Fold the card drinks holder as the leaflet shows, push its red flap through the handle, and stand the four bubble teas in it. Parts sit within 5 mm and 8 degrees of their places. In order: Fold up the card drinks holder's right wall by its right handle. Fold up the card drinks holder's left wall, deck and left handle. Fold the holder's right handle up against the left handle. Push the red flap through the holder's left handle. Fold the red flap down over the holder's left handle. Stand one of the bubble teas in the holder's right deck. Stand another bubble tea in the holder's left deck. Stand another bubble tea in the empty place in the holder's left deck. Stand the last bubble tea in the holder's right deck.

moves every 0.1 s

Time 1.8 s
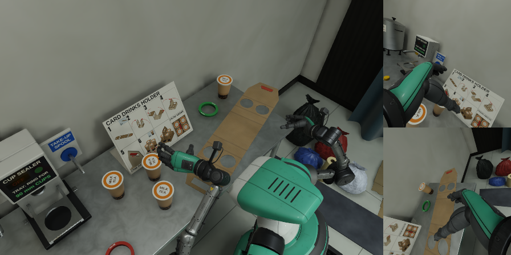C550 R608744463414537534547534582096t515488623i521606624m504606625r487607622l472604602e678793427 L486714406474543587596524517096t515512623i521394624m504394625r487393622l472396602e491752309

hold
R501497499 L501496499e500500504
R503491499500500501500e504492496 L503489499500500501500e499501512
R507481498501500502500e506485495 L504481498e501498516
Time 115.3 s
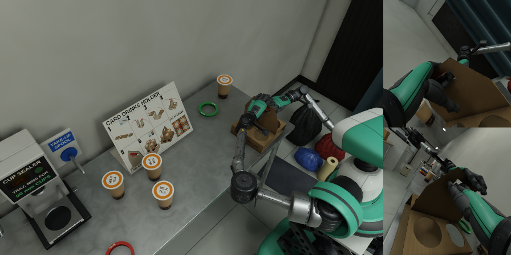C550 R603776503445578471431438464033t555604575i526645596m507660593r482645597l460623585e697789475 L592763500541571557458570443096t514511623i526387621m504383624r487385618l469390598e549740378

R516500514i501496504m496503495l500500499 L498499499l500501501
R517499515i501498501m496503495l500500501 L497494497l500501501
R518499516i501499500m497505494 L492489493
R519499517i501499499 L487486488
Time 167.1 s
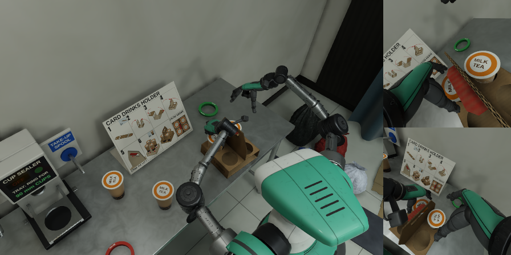C550 R559732479480594473420500561096t515487623i524604625m506606626r490540566l478539560e653735449 L530770465505600507549503413096t515511623i524393624m507396626r490460562l478460556e500737366

Li500503501r500500502l500500502
Lr500500502
Lr500500502
Lr500500502l501500501
L500499499
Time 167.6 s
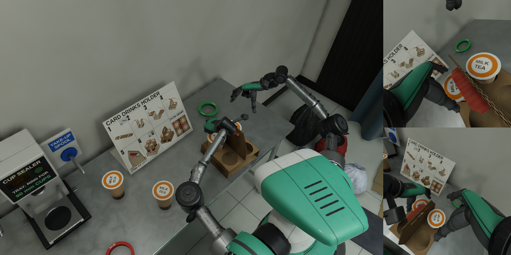C550 R559732479480594473421500561096t515487623i524604625m506606626r490540566l478539560e653735449 L530769465505600506549503413096t515511624i524398626m507396625r490460565l478460558e500736366

R507506502500501500500 L494497493l500500501
R519519507501504499500 L484494483500499499500r500500501
R527529510501506499500 L478495473501497497500l500501501
R528533509501507499500 L478499468502495495500
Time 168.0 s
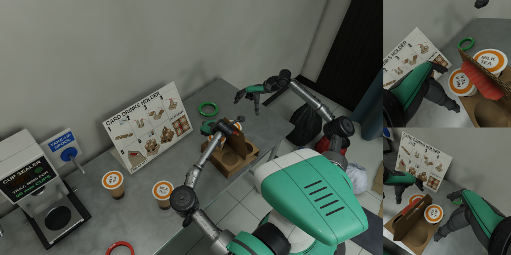C550 R566739482479595475424500565096t515487623i524604625m506606626r490540566l479539560e661736445 L524767459507600507550503414096t515510624i524398626m507396625r490460566l478461559e493737360

R525536507502507499500 L482507467502493494500e473510470
R521539506502507498500 L486516469502492494500e477512470
R517541503501508498500 L492525474502492494500
R512542501501508499500 L497532481502493494500
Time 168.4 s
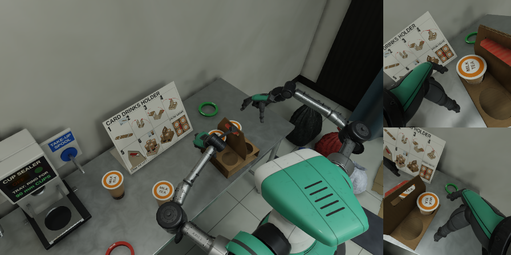C550 R574755485478595479431500573096t515487623i524604625m506606626r490540566l479539560e673733437 L519773446514598512560502420096t515510624i524398626m507396625r490460566l478461560e484743348

R507544498502508499500 L501537488502494495500
R503544496502508498500 L503538494502494496500
R500544494502507498500 L505538498502496497500
R498544494502507499500 L506538500501498498500e503516498
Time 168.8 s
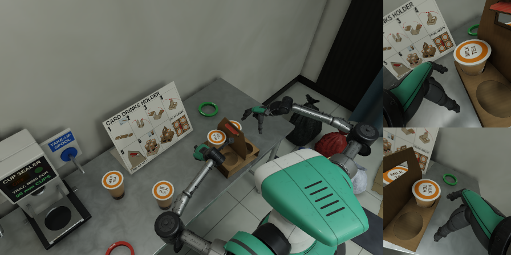C550 R576774484478596484440500580096t515487623i524604625m506606626r490540566l479539560e677731433 L520789443519597517566500425096t515510624i524398626m507396625r490460566l478461560e483752344

R497544493501505499500 L508538502e505514501
R494543492 L510537505
R493533492 L510528506
R493516493 L508513506
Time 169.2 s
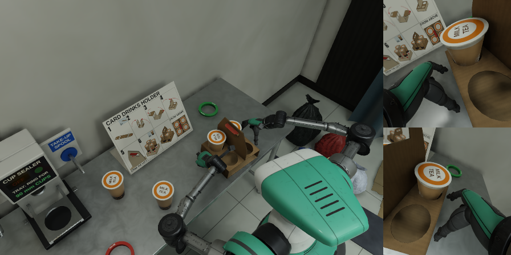C550 R574792481479597485444500583096t515487623i524604625m506606626r490540566l479539560e676734434 L524803445520597517566499425096t515510624i524398626m507396625r490460566l478461560e486758345

R494503495 L505502504
R495499495 L505499502
R494499495 L503500502
R493499495t502501501 L503500502i501498499
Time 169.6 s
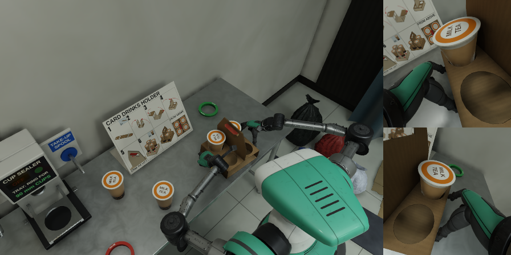C550 R572792480479597486445500583096t513487622i521605625m506606626r490540566l479539560e675735435 L526804446519597517566500425096t514511623i523398625m507396625r490460566l478461560e487759347

Ri503502500 Li501497499
R495500496t505501501i504502499 Li502497499
Rt506501501 Lt503500500i503496499
Rt507501501i505503500 Lt504500500
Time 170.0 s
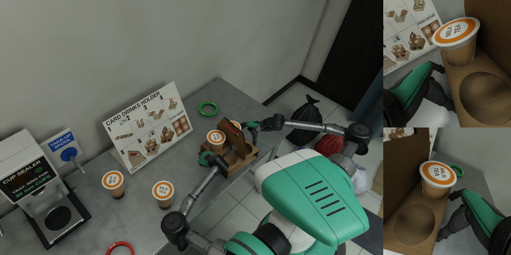C550 R571792479479597486445500583096t511487623i520605624m506606626r490540566l479539560e675735435 L526804446519597517566500425096t513511623i522397625m507396625r490460566l478461560e487759347

Rt508501501 Li504496499
R495500497i506502500 L502499501
R494500496t509501501 L502499502t505500501i504497499
R493500495t510501500i507502499 L503499503i504497499
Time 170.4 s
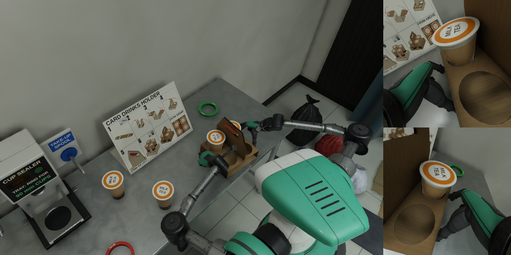C550 R571792479479597486445500583096t512488623i521606624m506606626r490540566l478539560e675735435 L526804446519597517567500425096t513510623i522396625m507396625r490460566l478461560e487759347

R493500495 L504499503t506500500
R493500495t511501500i508502499 Lt507500500i505497499
Rt509501501i508502500
R494499495t507501501i509501500 Li506497499
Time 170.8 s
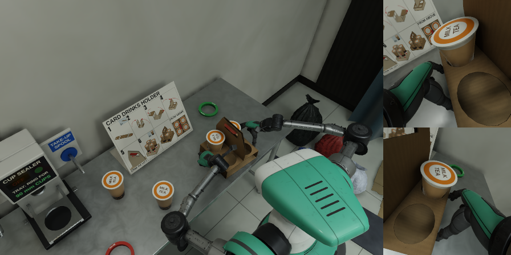C550 R571793479479597486445500584096t512488623i521606624m506606626r490540566l479539560e674735435 L525804446519597517567500426096t512510623i522396625m507396625r490460566l478461560e487759347

Rt512500501i509501500 Lt507501500
Rt514500500i510500499 Li507498499
L505499503t509501500
Ri509500499 Lt512501500i508498499
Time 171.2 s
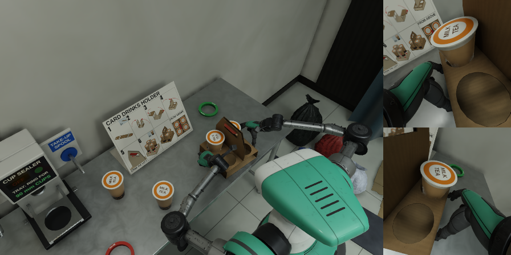C550 R571792479480597486445500584096t515488623i524607623m506606626r490540566l479539560e674735436 L525804446519597517567500426096t511510623i522396625m507396625r490460566l478461560e487759347

Ri508498501
Ri508497501 Lt513501500
Ri507495502 Lt512501500i508497499
Ri507494502 Lt511500500
Rt510501500i507492502 Lt510500500
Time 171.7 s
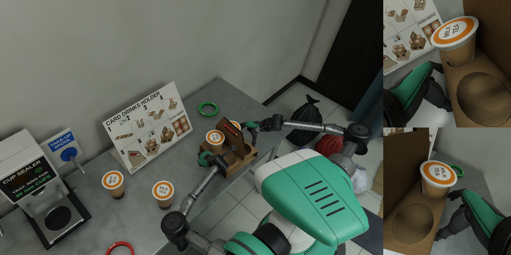C550 R571792479479597487445500584096t515487623i524606624m506606626r490540566l479539560e675735435 L525804446519597516567500426096t513510623i523396625m507396625r490460566l478461560e487759347

Rt509501500i507491502 L507499503t509499500i508498499
R493499494t507501501 L508499504t509498500
R492499493t505502501i506490503 Lt509496501i509498499
R492499492t505502501i506489503 L508499504t509497501
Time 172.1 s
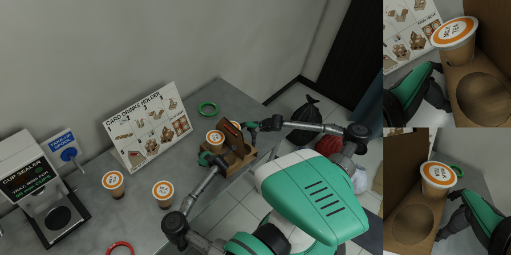C550 R570792479479597487446500584096t513487623i523604624m506606626r490540566l479539560e674735436 L525804446518597517567500426096t512510623i523396624m507395625r490460566l478461560e487759347

R493500493t505503501i506488503 Lt507497501i509500500
R495500495i507487503 L505499502t507497501i509502500m499500500
R498500497i507487503 L502499500i509503501
R500500498i507487503 L499499498i508505501
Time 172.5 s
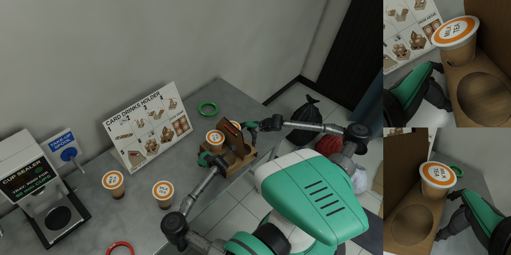C550 R571792479479597487446500584096t515488623i524602625m506606626r490540566l478539560e674735435 L525804446519597517567500426096t513508623i525396624m507395625r490460566l478461560e487759347

R502500499 L497498496i507507502
R504500501 L496498495t505499500i505507502
R505501502t499500500 L496499495i503508502
Rt497499500i503497501
